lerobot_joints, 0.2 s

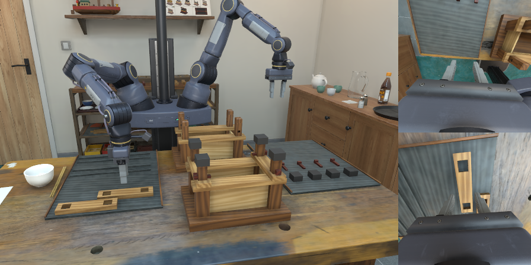R joints 18 70 38 65 -63 67 -58, 607 -181 88, 0 0 -100, 100 0 0, 48. L joints 34 5 -12 102 -15 58 -39, 296 503 282, 1 0 -100, 0 -100 0, 40. Torso joints 567. Base. Camera 1521 -78 562, -93 16 -34, 17 98 0
{"right_j1.pos": 18.3, "right_j2.pos": 70.1, "right_j3.pos": 38.0, "right_j4.pos": 65.2, "right_j5.pos": -63.2, "right_j6.pos": 67.4, "right_j7.pos": -57.7, "right_grip.pos": 44, "left_j1.pos": 33.7, "left_j2.pos": 5.5, "left_j3.pos": -12.2, "left_j4.pos": 102.2, "left_j5.pos": -14.6, "left_j6.pos": 58.4, "left_j7.pos": -39.4, "left_grip.pos": 36, "t1.pos": 567.2, "forward.pos": 0.0, "left.pos": 0.0, "turn_left.pos": 0.0}

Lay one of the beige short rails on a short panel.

{"right_j1.pos": 18.4, "right_j2.pos": 71.7, "right_j3.pos": 37.1, "right_j4.pos": 64.5, "right_j5.pos": -63.8, "right_j6.pos": 65.7, "right_j7.pos": -57.7, "right_grip.pos": 44, "left_j1.pos": 33.7, "left_j2.pos": 5.5, "left_j3.pos": -12.2, "left_j4.pos": 102.2, "left_j5.pos": -14.6, "left_j6.pos": 58.4, "left_j7.pos": -39.5, "left_grip.pos": 36, "t1.pos": 567.3, "forward.pos": -0.1, "left.pos": 0.1, "turn_left.pos": 0.0}
